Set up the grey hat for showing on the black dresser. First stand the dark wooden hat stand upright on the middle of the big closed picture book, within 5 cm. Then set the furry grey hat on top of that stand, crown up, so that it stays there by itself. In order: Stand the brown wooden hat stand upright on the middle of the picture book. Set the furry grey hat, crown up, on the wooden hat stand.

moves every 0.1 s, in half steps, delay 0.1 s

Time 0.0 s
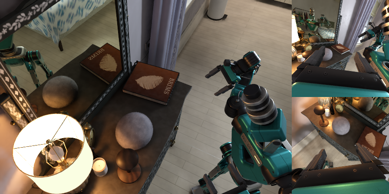C553 R583731444432573491468482593094e648742495 L569721334464507593593498537094e612783260

hold
R499500498
R495498493500494500500
R486498486500486500500e487494505
R478498474498478501500e481492507
R471496462497472503500e471486509
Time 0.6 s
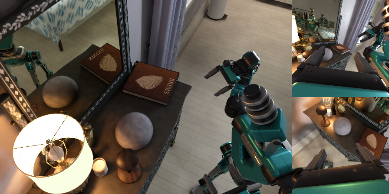C553 R581731442433573486461482590094e645741496 L569721334464507593593498537094e612784260

R465494451497464503500e464484513
R461494442495456504500e454484515
R460492432491450505500e444486517
R458490422486446509500e438490517
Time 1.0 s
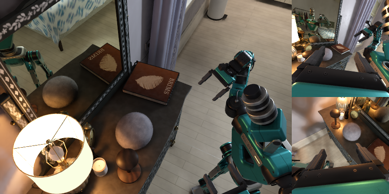C553 R573730430439571464436483575094e635737498 L569722334463507593593498537094e612783260

R458490415481444511500e429496516
R458488411477444513500e418498514
R458484409471446515500e416502510
R456480410464448518500e415510506
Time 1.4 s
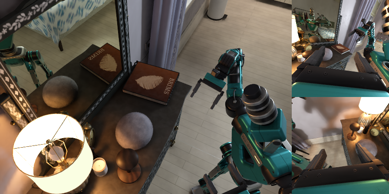C553 R564727411456558432412486545094e618735501 L569721334463507593593498537094e612783260

R455478414458454518500e412522505
R452478422451464518500e409532498
R444480429449474519500e412540494
R435486439447486518500e417548488
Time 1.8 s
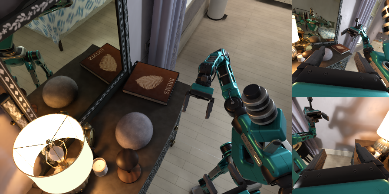C553 R554723393476527407403484520094e598742500 L569721334463507593593498537094e612783260

R425494453445498514500
R416508465448508511500
R409526474453520507500e439578474
R405546484460532500500
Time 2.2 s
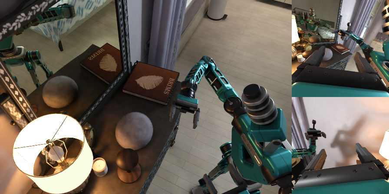C553 R537724383475487404405484527094e583756496 L569721334463507593593498537094e612783260

R406566494468540495500
R413586501477544489500e475584469
R423604505486546486500e487592464
R433620508496546482500e496582465
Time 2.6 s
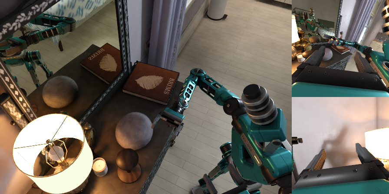C553 R517740381448470420417497556094e577776488 L569722334463507593593498537094e612783260

R448628509502544478500e504576466
R465632509510542475500e511572466
R482632509514538474500e516566468
R495626508516532475500e521558471
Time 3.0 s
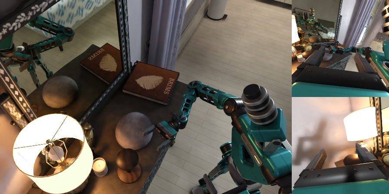C553 R507768383421483442440506580094e579792481 L569722334464507593593498537094e612783260

R505614507519526476500e522550473
R513600506519520476500e521542475
R517586504518516478500e520536480
R517570504515512482500e517528483
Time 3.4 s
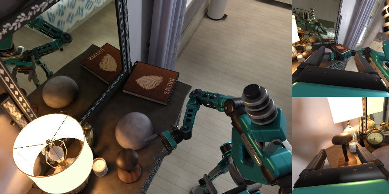C553 R508792385410506457457504590094e584802476 L569722334464507593593498537094e612783260

R516552503512510487500e514520486
R511534502507506491500e509514490
R504518500
R502506499501500497500
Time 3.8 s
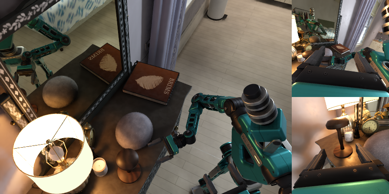C553 R511802385409517463463500593094e587805474 L569722334464507593593498537094e612784260

hold
hold
R480502492
R458506486
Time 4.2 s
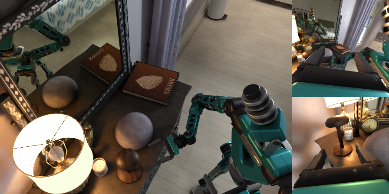C553 R511803385409518463462500593094e586805473 L569721334464507593593498537094e612783260

R441512479
R435516475
R447518479
R467518487
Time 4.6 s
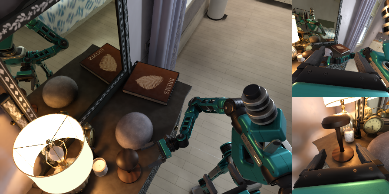C553 R498806380409518463463500593094e579807465 L569722334463507593593498537094e612783260

R485512493
hold
hold
hold
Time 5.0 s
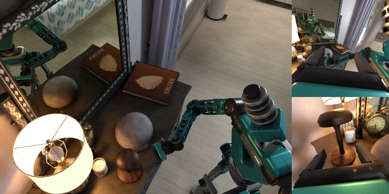C553 R495808378409518463462500593094e579808464 L569721334463507593593498537094e612783260

R483504494500500500460
R463508486500500500460
R447512479500500500460
R438512476500500500460
